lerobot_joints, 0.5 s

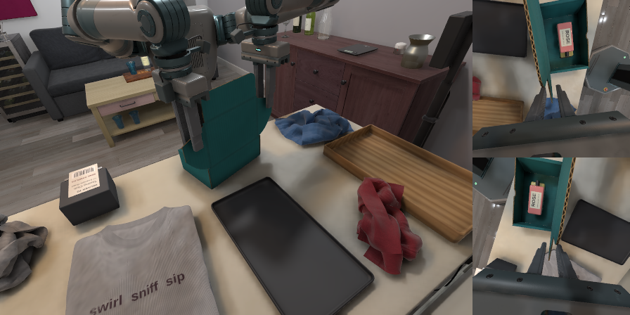R joints 109 4 -108 47 -65 91 -80, 762 -44 187, 1 1 -100, 86 51 1, 26. L joints 113 35 -100 95 -72 91 -1, 623 188 186, 1 0 -100, -87 -50 -1, 26. Torso joints 577. Base. Camera 1243 -39 504, -77 15 -62, 25 96 -7
{"right_j1.pos": 109.5, "right_j2.pos": 4.4, "right_j3.pos": -108.2, "right_j4.pos": 47.4, "right_j5.pos": -64.7, "right_j6.pos": 90.8, "right_j7.pos": -80.3, "right_grip.pos": 20, "left_j1.pos": 112.8, "left_j2.pos": 34.8, "left_j3.pos": -100.5, "left_j4.pos": 95.0, "left_j5.pos": -72.1, "left_j6.pos": 91.1, "left_j7.pos": -1.3, "left_grip.pos": 20, "t1.pos": 577.1, "forward.pos": 0.0, "left.pos": 0.0, "turn_left.pos": 0.0}

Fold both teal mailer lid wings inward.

{"right_j1.pos": 109.4, "right_j2.pos": 4.3, "right_j3.pos": -108.2, "right_j4.pos": 47.2, "right_j5.pos": -64.7, "right_j6.pos": 90.9, "right_j7.pos": -80.4, "right_grip.pos": 18, "left_j1.pos": 112.7, "left_j2.pos": 34.8, "left_j3.pos": -100.5, "left_j4.pos": 94.9, "left_j5.pos": -72.1, "left_j6.pos": 91.1, "left_j7.pos": -1.4, "left_grip.pos": 17, "t1.pos": 577.0, "forward.pos": 0.0, "left.pos": -0.1, "turn_left.pos": 0.0}
